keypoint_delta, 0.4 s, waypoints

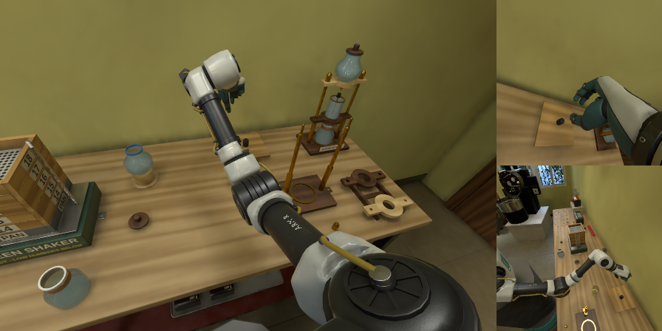R -42 378 683, 9 97 21, 2 -21 98, 27, tips 15 26 125, 24 67 126, 6 68 126, -10 40 66, -21 39 60. Base. Head -42 40. Camera 602, 4 69 72, 100 -6 0

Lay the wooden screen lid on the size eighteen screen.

R512521511497504475493500512t500491500i500510500m500509500r500500500l500500500 B500500500
